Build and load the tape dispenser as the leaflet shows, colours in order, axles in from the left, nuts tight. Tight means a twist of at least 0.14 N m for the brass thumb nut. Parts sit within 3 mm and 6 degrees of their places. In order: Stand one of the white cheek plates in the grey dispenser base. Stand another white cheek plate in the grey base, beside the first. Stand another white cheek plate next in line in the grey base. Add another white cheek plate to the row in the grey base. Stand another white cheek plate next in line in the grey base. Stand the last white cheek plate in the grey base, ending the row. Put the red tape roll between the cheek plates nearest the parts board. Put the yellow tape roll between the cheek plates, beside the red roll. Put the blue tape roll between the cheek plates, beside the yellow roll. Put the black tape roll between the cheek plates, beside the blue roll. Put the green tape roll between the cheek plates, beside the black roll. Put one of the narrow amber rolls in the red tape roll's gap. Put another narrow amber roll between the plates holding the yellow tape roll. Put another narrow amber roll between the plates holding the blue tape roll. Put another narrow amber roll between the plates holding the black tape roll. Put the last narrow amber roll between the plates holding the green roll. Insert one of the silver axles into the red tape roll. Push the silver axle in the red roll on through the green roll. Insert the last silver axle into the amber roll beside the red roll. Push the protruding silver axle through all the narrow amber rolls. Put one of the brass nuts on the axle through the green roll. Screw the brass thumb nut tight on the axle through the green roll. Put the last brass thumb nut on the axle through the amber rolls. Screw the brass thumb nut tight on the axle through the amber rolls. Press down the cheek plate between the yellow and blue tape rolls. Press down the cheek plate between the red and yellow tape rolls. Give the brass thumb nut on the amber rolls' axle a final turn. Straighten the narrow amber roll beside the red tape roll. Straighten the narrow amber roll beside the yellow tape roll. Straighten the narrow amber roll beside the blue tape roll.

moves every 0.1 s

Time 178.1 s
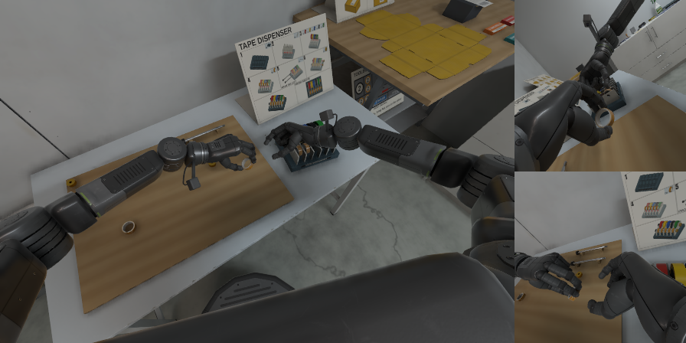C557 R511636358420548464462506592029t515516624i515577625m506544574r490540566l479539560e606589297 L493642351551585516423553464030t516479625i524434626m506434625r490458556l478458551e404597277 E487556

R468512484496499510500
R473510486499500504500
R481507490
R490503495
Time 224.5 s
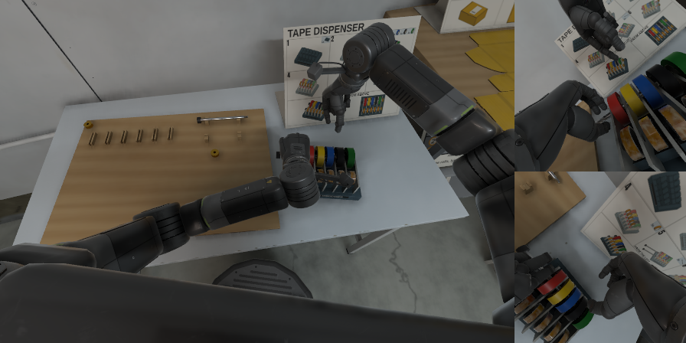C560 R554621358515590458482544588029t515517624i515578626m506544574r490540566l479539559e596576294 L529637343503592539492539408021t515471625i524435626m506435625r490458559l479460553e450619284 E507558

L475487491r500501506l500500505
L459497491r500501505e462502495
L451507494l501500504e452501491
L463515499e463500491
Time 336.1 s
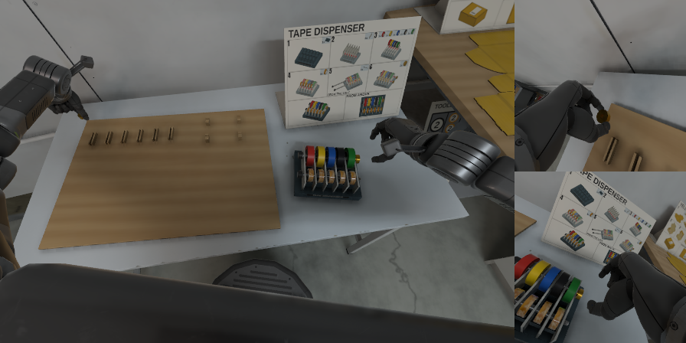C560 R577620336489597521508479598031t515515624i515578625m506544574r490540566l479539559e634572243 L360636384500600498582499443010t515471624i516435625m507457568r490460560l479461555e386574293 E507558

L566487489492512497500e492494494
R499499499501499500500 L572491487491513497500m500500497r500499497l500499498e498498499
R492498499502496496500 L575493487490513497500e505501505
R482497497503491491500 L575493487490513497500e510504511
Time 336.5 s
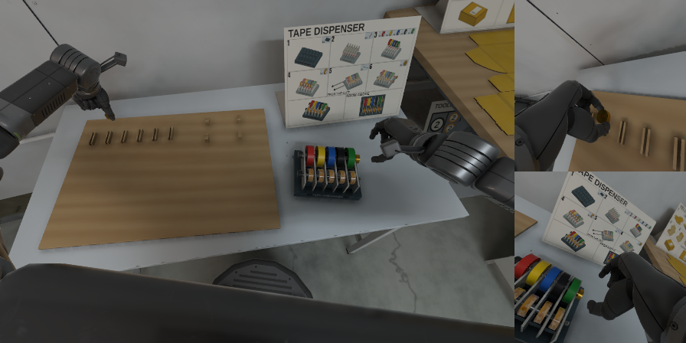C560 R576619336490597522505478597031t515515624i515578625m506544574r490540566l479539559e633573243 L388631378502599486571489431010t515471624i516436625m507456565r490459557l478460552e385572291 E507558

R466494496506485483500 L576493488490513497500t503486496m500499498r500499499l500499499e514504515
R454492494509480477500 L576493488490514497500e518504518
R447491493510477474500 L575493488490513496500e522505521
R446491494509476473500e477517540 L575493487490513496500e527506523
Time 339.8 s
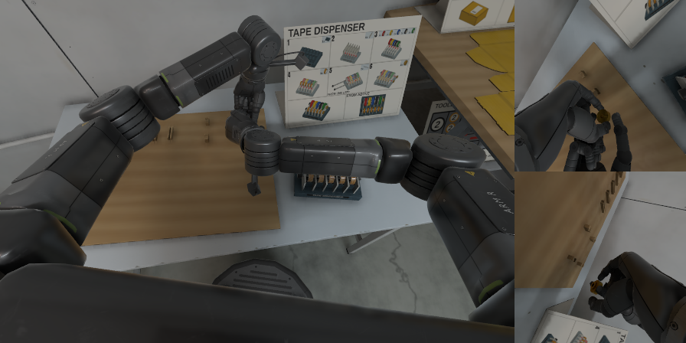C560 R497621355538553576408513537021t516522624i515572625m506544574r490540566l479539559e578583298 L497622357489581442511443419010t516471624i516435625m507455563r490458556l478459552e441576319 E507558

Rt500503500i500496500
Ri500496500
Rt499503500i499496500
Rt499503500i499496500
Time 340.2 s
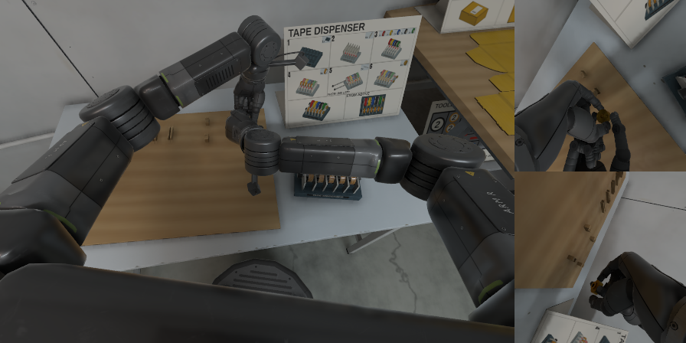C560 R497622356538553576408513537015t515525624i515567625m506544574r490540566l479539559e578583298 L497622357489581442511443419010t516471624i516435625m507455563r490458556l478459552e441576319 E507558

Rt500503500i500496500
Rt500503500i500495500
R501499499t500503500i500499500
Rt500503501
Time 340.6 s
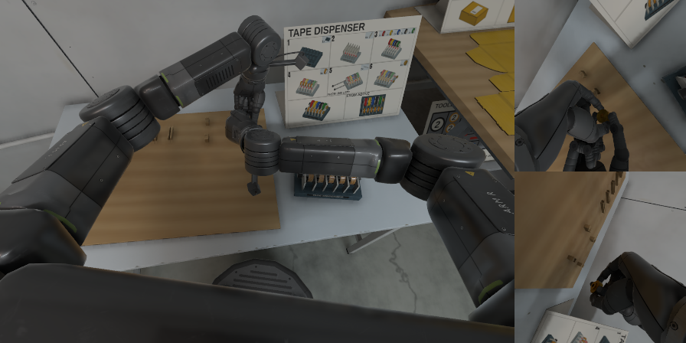C560 R497622356537554576408513537012t515528624i515566626m506544574r490540566l479539559e578583298 L498622357489581442511443419010t516471624i516435625m507455563r490458556l478459552e441576319 E507558

Rt500501500i501495499
Rt501506498i502489497m500500498r500500499l500500499
Rt501511496i502484495m500500497r500500497l500500497
Rt501513496i502484495m500500497
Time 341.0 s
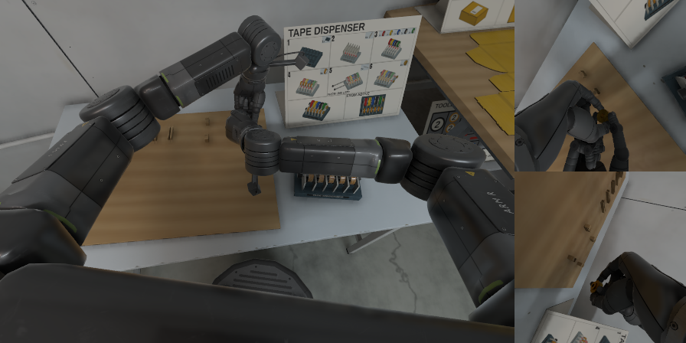C560 R497622356537554576408513537010t515529624i515564625m506544572r490540564l479539557e578583298 L498622357489581442511443419010t516471624i516436625m507455563r490458556l478459552e441576319 E507558

Rm500500497r500500497l501500497 Lt502489497i501511497r500499500
Rm500500497r500500497l501501498 Lt501496499i500504499
Rm500500497l501501498 L500498500t500501500i500499500r500501500
Rm500500497r500500497l500500498 Li500498500r500501500
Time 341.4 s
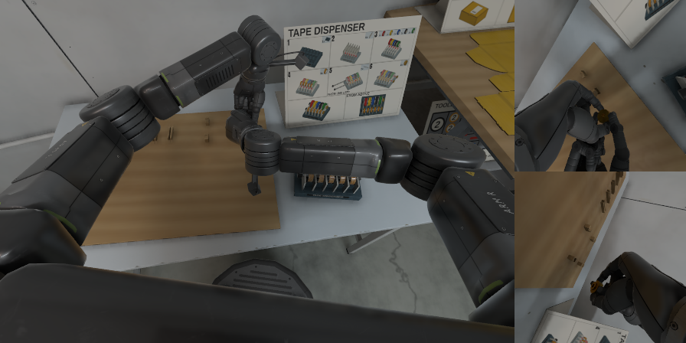C560 R497622356538553576408513537010t515529624i515564625m506544569r490540561l479540554e578583298 L497621357489581442511443419013t517473624i516435625m507455563r490458556l478459552e441576319 E507558

Lt499501500i500498500
Rm500500497r500501497l500500498 Lt499502500i500497500
L500498499t499505500i500494500m500500502r500500501l500501501
Ri502486496m500500497r500501498l500501498 L501494502t499506500m500501506r500502503l501501504
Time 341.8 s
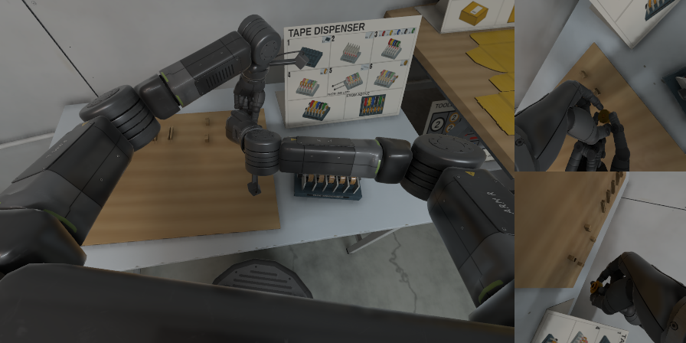C560 R497622356538554576408513537010t515529624i515563625m506544565r490541558l479540552e578583298 L497621358489581442511443419019t516477624i516430625m507456564r490458557l478459552e441575319 E507558

R500498498500501500500 L502488506t499504500r500501506l500501503e505486505
R503495493500502502500 L503480512t500501500m500500506l501502503e508474508
R509492486499505505500m500501499r499501499l500501499 L503475516m499500506r500500503l501502503e510468509
R528492479498512512500 L504477514r500500502e511475506
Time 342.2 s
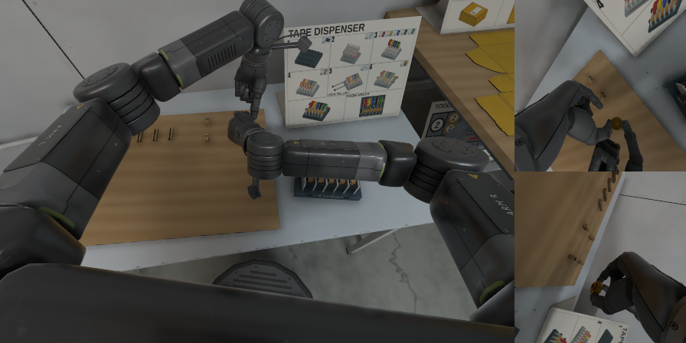C560 R500620352539556573409508542010t515529624i515563625m506545563r490542556l478541551e580584297 L499613363489581442511443419022t515479624i516428625m506457572r490460563l479462557e444567322 E507558

R547493476497519519500 L504485508r500500502e508487503
R563495476497524523500e550515467 L506497497500498495500i499500500m500500501r500500502l500500501
R570496476496526525500e555512459 L510507487499495490500t499500500r500500502l500500501
R571497477496526526500e554507452 L515517474498491481500m500500501r500500502
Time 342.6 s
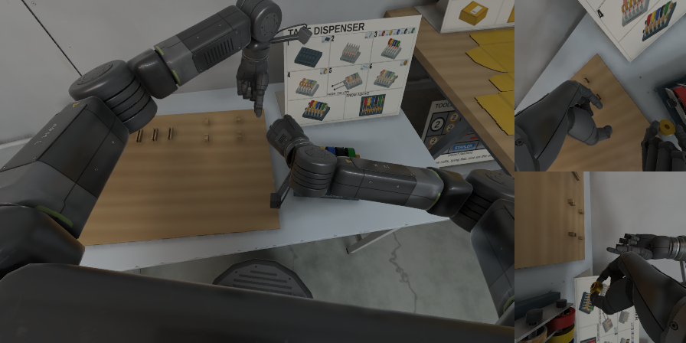C560 R526619341538573556430483569010t515529624i515563625m506545563r490542556l478542551e598590284 L502613361500581441510441420022t515479624i515427625m506457574r490460565l479462558e443566322 E507558

R571498478496526526500e553501448 L521525465498488474500l500499501
R571498478496527525500e552494444 L523529459498486471500
R571498477496527525500e548484442 L525529458497485470500l500499501e467556468
R572498477496527526500e546473438 L525529459497486471500
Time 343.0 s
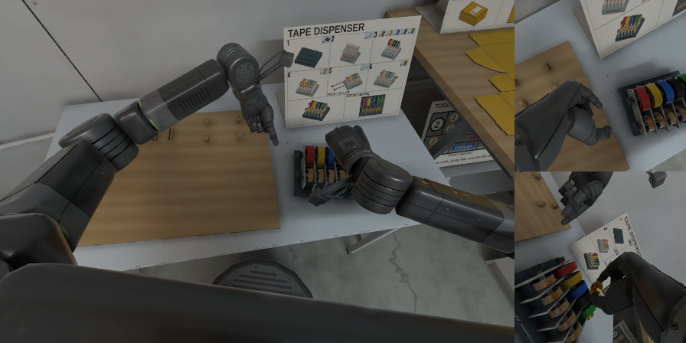C560 R555619331525589539470469590010t515529624i515563625m506545563r490542556l478542551e620587261 L514625345543570443500437423022t515479624i515427625m506457574r490460566l479461559e428586313 E507558

R571501478496525525500e541465438 L525529462497488475500
R561511481496522521500 L523524469498492483500
R546524485497517516500 L520520476499495491500
R526537492498510509500 L515513485500498496500
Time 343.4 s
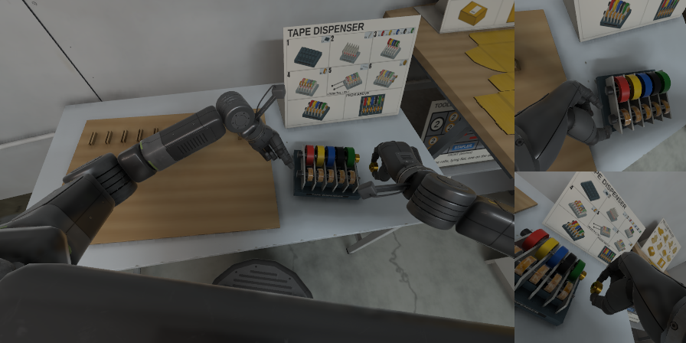C560 R578626324509595530506470595010t515529624i515563625m506545563r490542556l478542551e633575239 L524634334562557447494436424022t515479624i515427625m506457574r490460566l479461559e423601302 E507558

R510544497 L509510491
R500535500 L504504496
R499519500
R499506499
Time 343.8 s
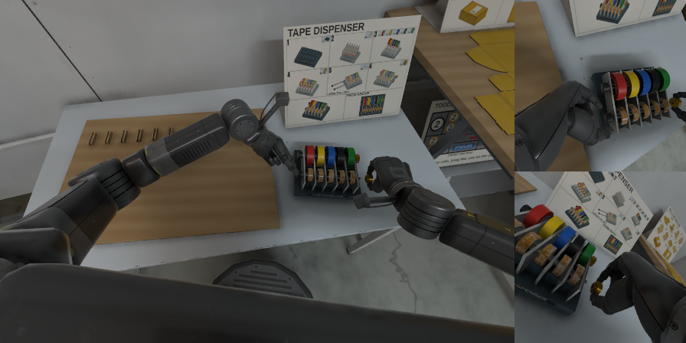C560 R579639324508595529508471595010t515529624i515563625m506545563r490542556l478542551e632579237 L526636332563557447494436424022t515479624i515427625m506457574r490460566l479461559e424603300 E507558

R499501499
hold
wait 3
R498498500 L498500500
R497498501
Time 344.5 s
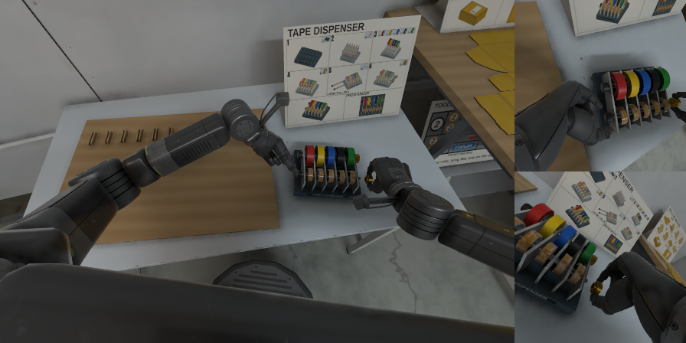C560 R579639324508595529508470595010t515529624i515563625m506545563r490542556l478542551e631580237 L526636332563557447494436424022t515479624i515427625m506457574r490460566l479461559e424603300 E507558

hold
L499499500
hold
L499499500
L500500499499500500500t500495500i500506500
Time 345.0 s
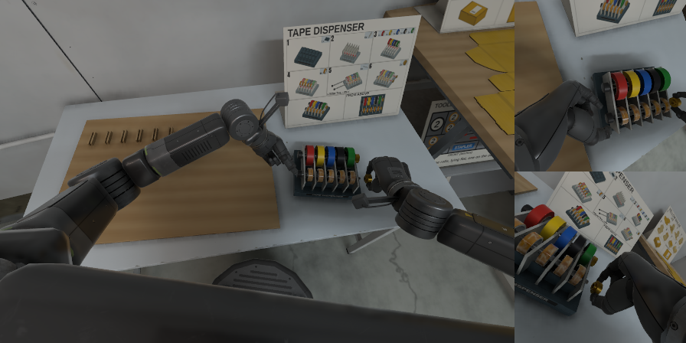C560 R578639324508595529508470595010t515529624i515563625m506545563r490542556l478542551e631580237 L526636332563557447494436424021t515479624i515427625m506457574r490460566l479461559e424603300 E507558

R498499500500499501500 L503503497496500500500
R497499500500498501500 L506506495494500500500t500495500i500506500
R496499500500497501500 L506507495493500500500t500495500i500506500
R496499500500497500500 L505505495494500500500t500496500i500506500
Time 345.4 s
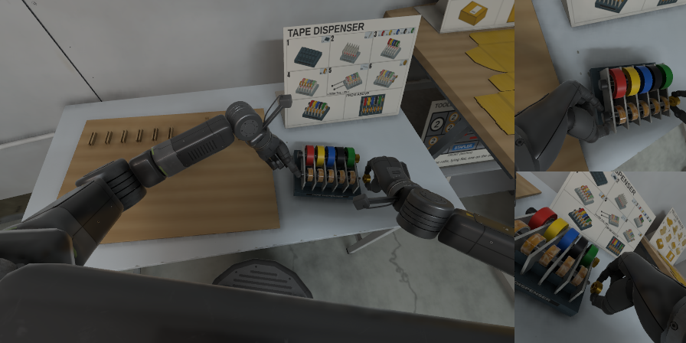C560 R577639324506595529505471595010t515529624i515563625m506545563r490542556l478542551e631580237 L528639330562552442494429430011t515472624i515435626m506457574r490460566l479461559e427603301 E507558

R497499500500498500500 L504503496t500496500i500506500
R497498500 Lt500496500
R498498500500499500500 L500500498t500498499i500504499
Lt501492497i502509497m500500498r500500498l500500499
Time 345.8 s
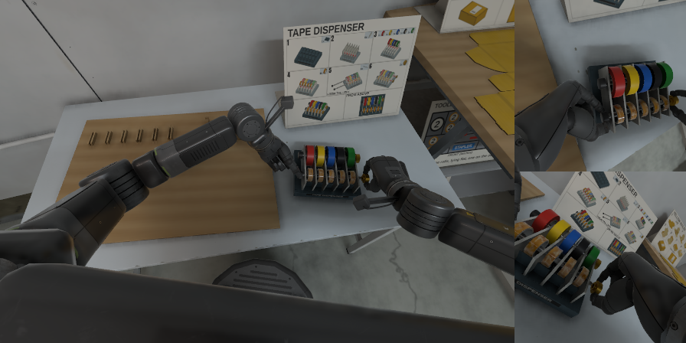C560 R576639324505595529503471596010t515529624i515563625m506545563r490542556l478542551e631579237 L529639329563552441494428431008t515471625i515438626m506457574r490460566l479461559e429604300 E507558

Lt501487496i502514495m500500497r500500497l501500497
L500499499t501485496i502515495m500500497
L501499499t501486496m500500497r500500497l501499497
R499499499 L502499499m500500497r500500497
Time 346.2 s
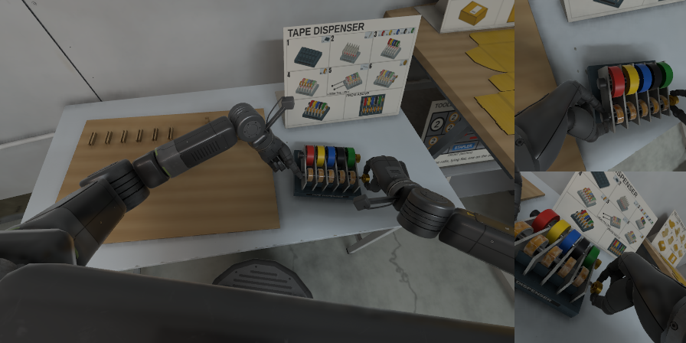C560 R577639324505596529503471596010t515529624i515563625m506545563r490542556l478542551e632579237 L530639329562552441494428431007t515470624i515439625m506456571r491460562l479460556e429604300 E507558

Lm500500497l500500498
Lm500500497r499500497l500500498
hold
Lm500500497r500499497l500499498
hold
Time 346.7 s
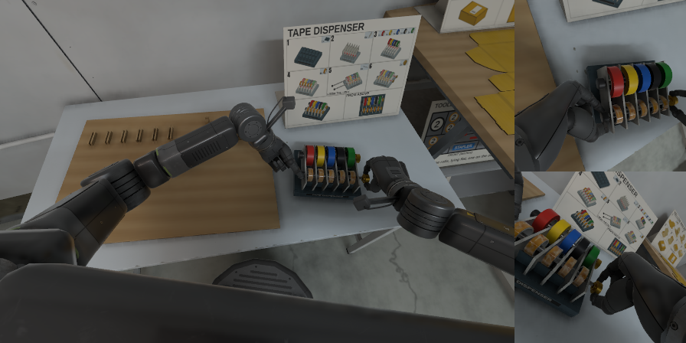C560 R577639324505596529503471596010t515529624i515563625m506545563r490542556l478542551e632579237 L530639329562552441494428431007t515470624i515439625m506456567r490460559l479460553e429604301 E507558

R498498500 Lm500500497r500499498l500499498
R497497501
R496497501
R497498500t502514496i502487496r500501500 Lm500499498r500499499l500499499
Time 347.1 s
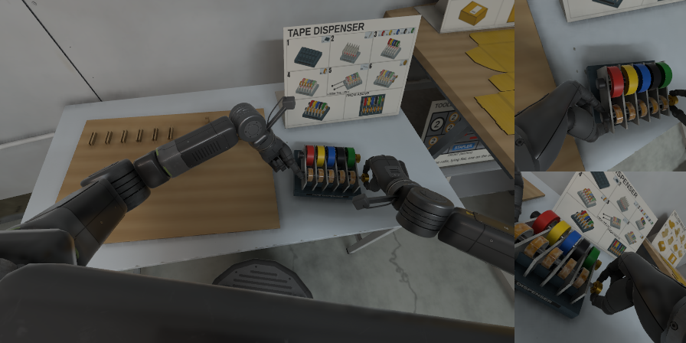C560 R576639325505595529503471596010t515529624i515563625m506545563r490542556l478542551e631580237 L530639329562552441494428431007t515470624i515439625m506456564r490459557l478459551e429604301 E507558

R497499499
R497500499
R497500499
R497499500
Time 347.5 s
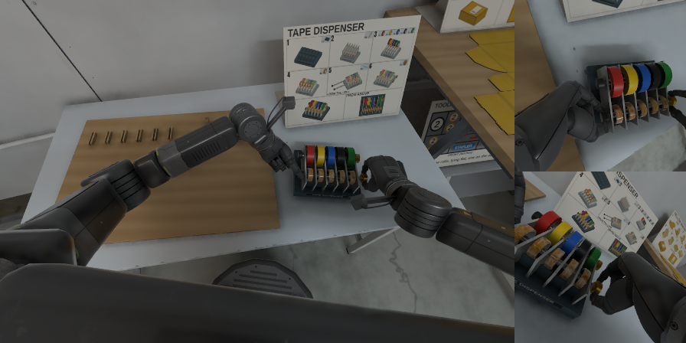C560 R575639324505596529503471596010t516529624i515563625m506545563r490543556l478542551e631580238 L530639329562552441494428431008t515470624i515439625m506455562r490458556l478458551e429604301 E507558

hold
R497498500
R496498500
R496498500
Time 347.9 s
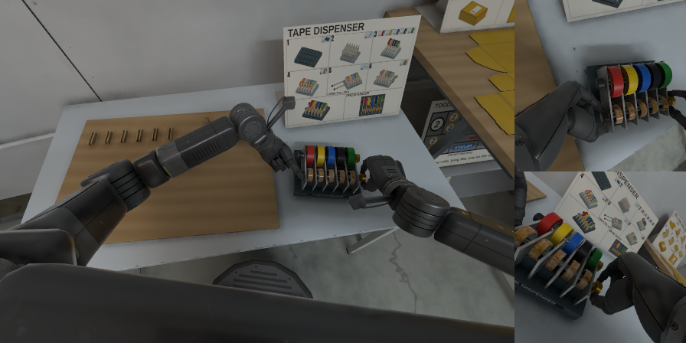C560 R574639325505596529503471596010t516529624i515563625m506545563r490543556l478542551e631581238 L530639329562552441494428431008t515470624i515439625m506455562r490458556l478458551e429604301 E507558

R497499499
R497499499
hold
hold
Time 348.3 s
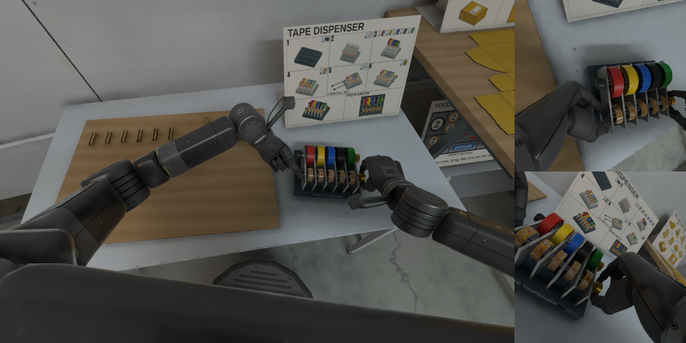C560 R574639325506595529503471596010t516529624i515564625m506545563r490543556l478542551e630581238 L530639329562552441494428431008t515470624i515439625m506455562r490458556l478458551e429604301 E507558

hold
R498498500498500500500 L500499499505500499500
R497498501494500500500 L499498498512500499500
R497498503488500501500e499495515 L499498497522500498500
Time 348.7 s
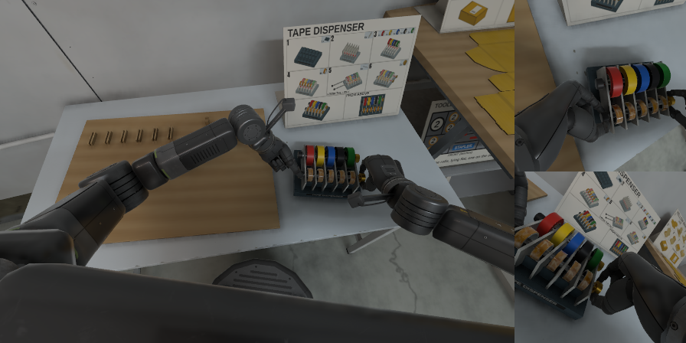C560 R574639325506596526503474597010t516529624i515563625m506545563r490543556l478542551e630581240 L530639329563555445494434425008t515470624i515439625m506455562r490458556l478458551e428604300 E507558

R498498504483500501500 L499498496531500498500
R498498504480500502500 L500498494536500497500
R498499504478500502500 L500498494539500496500
R498499504478500502500 L500499493540500496500
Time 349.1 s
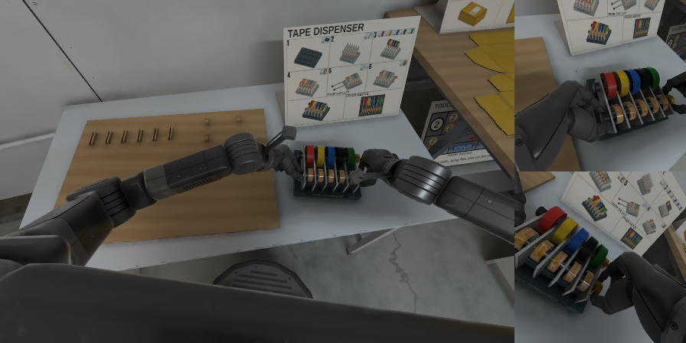C560 R574639325503600500504500600010t516529624i515563625m506545563r490543556l478542551e629580248 L530639329565572476492476403008t515470624i515439625m506455562r490458556l478458551e421609292 E507558

R498499504478500502500 L500499493540500496500e492524461
R499500504479499502500 L501500494539499496500e496524458
R499500504479499502500 L501501494538500496500e502527448
R498500503481500501500 L501501494534500497500e509529438
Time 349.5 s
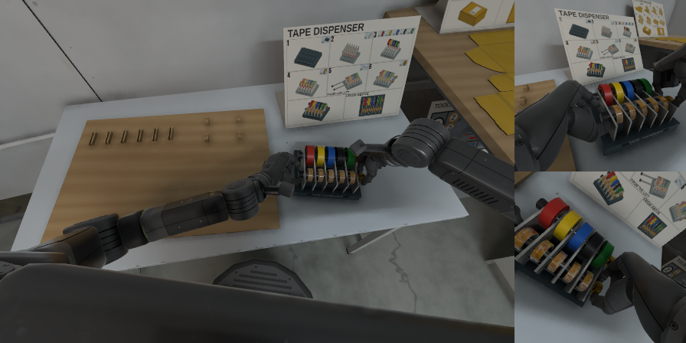C560 R574639326501595470503530595010t516529624i515563625m506545563r490543556l478542551e626579259 L530639328569570517492531405008t515470624i515439625m506455562r490458556l478458551e419619274 E507558

R498500503484500501500 L500501495529500497500e515526437
R498500502486500501500 L500502496526500498500e519520442
R498500502489500501500 L500502496520500498500e519513453
R498500502492499501500 L501502497514500499500e518508465
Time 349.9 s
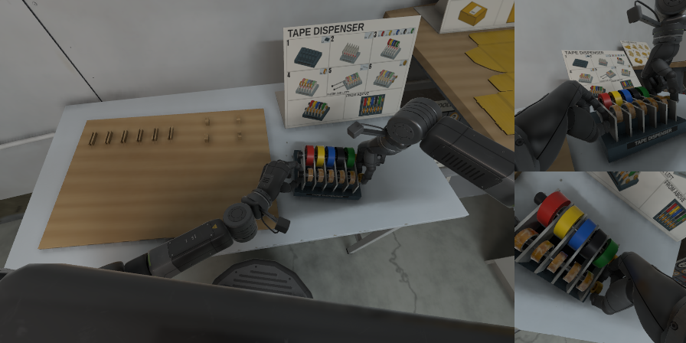C560 R574639326499587451503549587010t516529624i515563625m506545563r490543556l478542551e622580266 L530639328571558541493563422008t515470624i515439625m506455562r490458556l478458551e425627252 E507558

L501502498508500499500
R498499500498500500500
hold
hold
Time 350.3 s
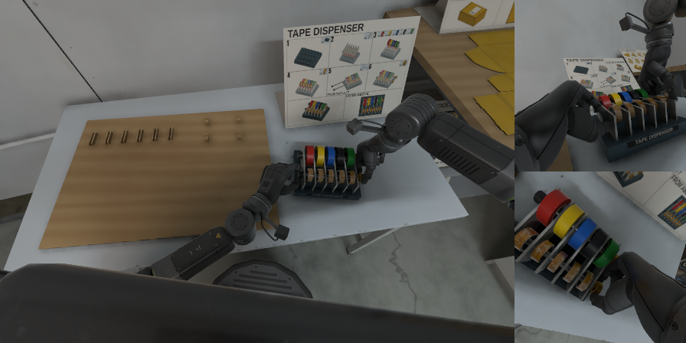C560 R574640326499585448503552585010t516529624i515563625m506545563r490543556l478542551e621580268 L530639327571554545494568427007t515470624i515439626m506455562r490458556l478458551e428629247 E507558

R498498501t500510498i501491498 L500500499t501491498i502510497r500499500
R498498501501500500500t500503499i500497499 L499499499499500500500t500497499i500503499r500499500
R498497500505500500500t500499500i500501500 L499498501494500500500t500501500i500499500r500501500
R499497498511501500500t500499500i500501500 L500497502488500501500t500501500i500499500r500501500
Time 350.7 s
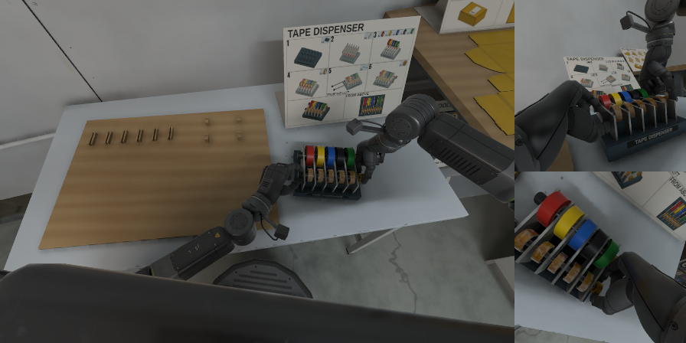C560 R573639326499587450503550587012t515527624i515565625m506545563r490543556l478542551e621580267 L530639327571556543494566425009t514471624i515437626m506455562r490458556l478458551e427628248 E507558

R500497497518502500500t501498500i500502500 L500497504480500502500t500502500i500498500e481489546
R501498495523502501500t501498500i500502500 L499498504474500502500t501502500i500498500e481484556
R501498494526501501500t500497500i500503500 L498499504470500503500t500503500i499497500
R501498494529501501500t500498500 L499499505466500503500
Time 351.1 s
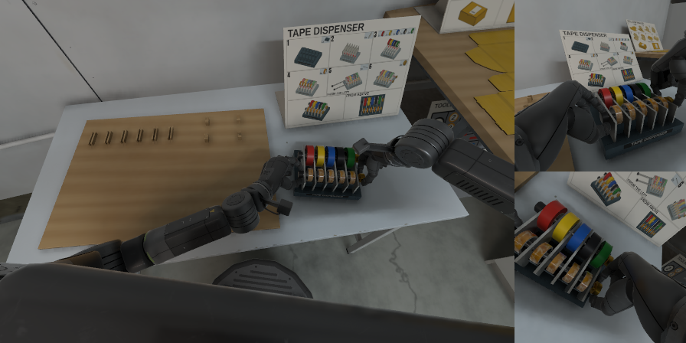C560 R574639326498598479505521598016t516525624i515567626m506545563r490543556l478542551e628579254 L530639328569569522493537407013t515473624i515435626m506455562r490458556l478458551e421623267 E507558

R500498493532502502500i500502500m500499505r500499502l500499504 L500499505462501503500t500501500i500497500m500501505r500500503l500502503
R500499492533501502500m500500506r500498506l500499503 L500499505462501503500m500501504r500501503
R500500493531500502500m500500506r500499504l501498506 L499499505464501503500m500501508r500501507l501502506e506478541
R499501494530500502500m500500502l500500503 L499500505466500503500l500500504e509480535
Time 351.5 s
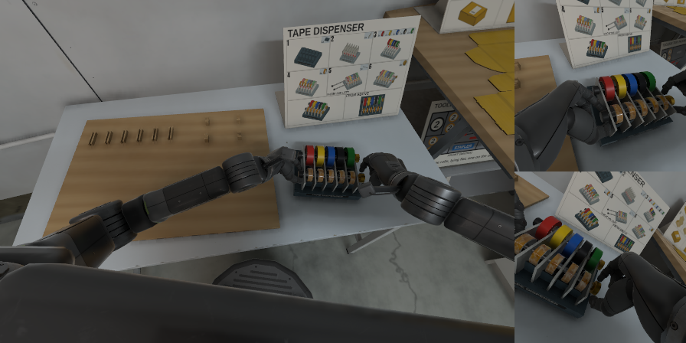C560 R574638325495597524506476597018t516524624i515570626m506545569r490541561l478540554e632579237 L530639329566573483492485401015t515474624i515432626m506457567r491459560l478460554e422614286 E507558

R499502494529500502500m500500502r500500502l500501503e494519465 L499500505467500503500m500500503l500500502
R499503495528499501500m500500502l500500502e488527462 L500501504468500502500m500500502r499500502l500500502
R501503495526499501500r500500502e482532461 L500501504470500502500m500500502r500500503l501501503
R501503495522500501500m500500502r500500502 L500500503475500502500r500500502
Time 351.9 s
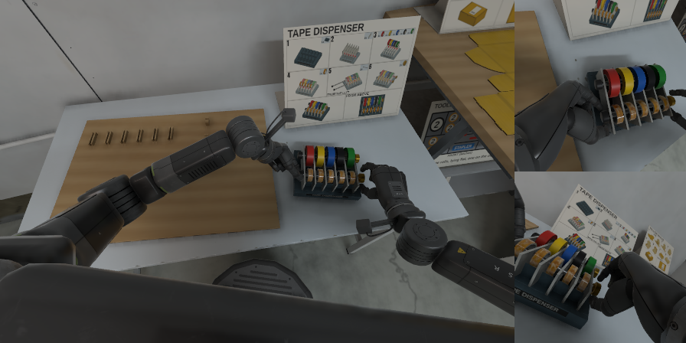C560 R574638324492580560505440580018t516524624i515570626m506544571r490541563l478540558e628588222 L530640329563561452494443418015t515474624i515431626m506457572r490460565l478460558e428609296 E507558

R502504496517500500500m500500502r500500502l501500501 L499501502480500501500m500500502
R501502499511500500500m500500502r500500502l501500501 L499500502489500500500m500500502
Rm500500502
Rr500499501l500499501 Lm500499501
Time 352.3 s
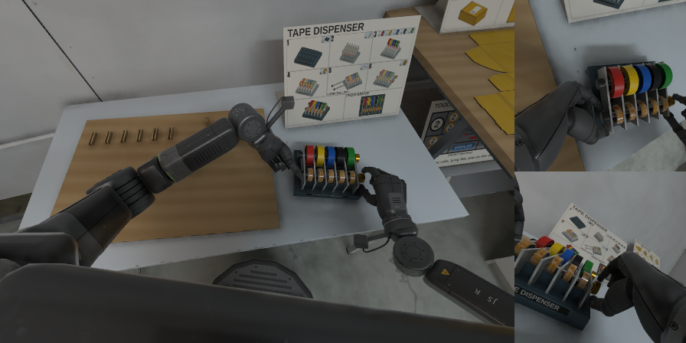C560 R574639323492569572506428569018t516524624i515570626m506544573r490541565l479540559e624593217 L530639330563552442495428430015t515474624i515431626m506457574r490460566l479461560e431607298 E507558

Rr500499501 L499499500500501500500
hold
L500499500500500500500
hold
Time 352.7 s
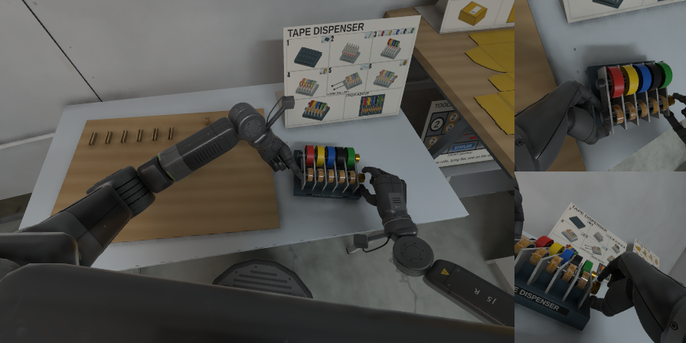C560 R574639323492569572506428569018t516524624i515570626m506544574r490540566l478539560e624593217 L530639330562552441494428430015t515474624i515431626m506456574r490460566l479461560e431607298 E507558

Rt500501500i500498500 Li500503500
R499500501t499504500i500494500 L499500499t500496501i500506500
R499501503 L500500498i500506500
R499501503t499504500i500494500 Lt500496500i500507499
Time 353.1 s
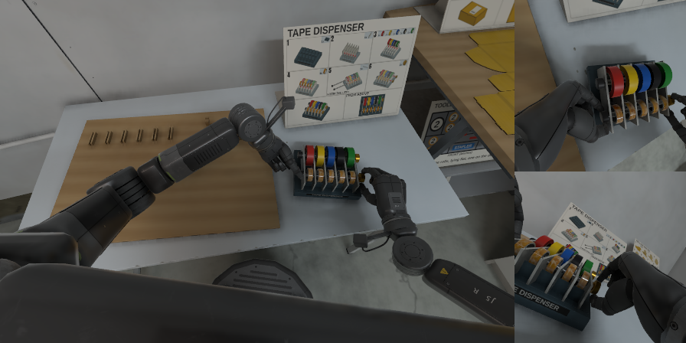C560 R574639324492569572506428569013t515527624i515566626m506544574r490540566l478539560e624594217 L530640329562552442494428430011t515472625i515436626m506456574r490460566l479461560e431607298 E507558

Rt500504500i500499499 Lt500494500i500503500
R499499501495500500500t501500500i500496499 L499499500505500500500t500497499i500504499
R499498501490500500500t501505499i501491498m500499499r500500499l501500499 L499499499511500499500t501492498i502509498m500500499r500500499l500500499
R498497503484500501500t501510497i502485496m500500497r500500497l501500497e513482516 L498499498519499499500t501488496i502515495m500500497r500500497l500500497
